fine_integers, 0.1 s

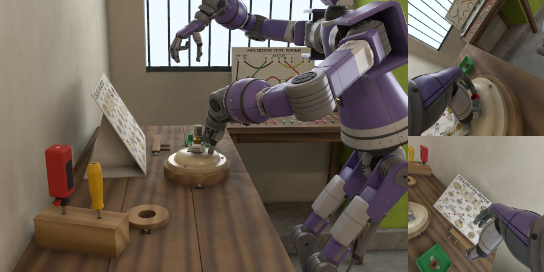R 519 -234 332, 0 0 -100, 97 25 0, 62, tips 15 8 124, 24 85 125, 6 85 125, -10 40 66. L 463 53 71, 29 -4 -96, 14 99 0, 6, tips 17 -32 106, 19 -60 108, 7 -45 62, -10 -43 56. Base. Camera 586 1306 509, -8 -95 -29, -100 8 1
51859,-23367,33218,-19288,-24779,56,6156,1496,840,12438,2395,8518,12540,575,8474,12481,-1016,4049,6606,46268,5326,7123,1959,28370,-272,569,1709,-3196,10633,1861,-6039,10816,662,-4492,6218,-983,-4274,5559,0,0,0

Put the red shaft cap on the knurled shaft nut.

51871,-23360,33224,-19288,-24779,57,6194,1526,767,12454,2392,8447,12531,573,8477,12477,-1015,4049,6615,46261,5350,7030,1964,28368,-263,553,1709,-3096,10633,1862,-6139,10816,662,-4494,6210,-979,-4194,5610,-14,-11,-1
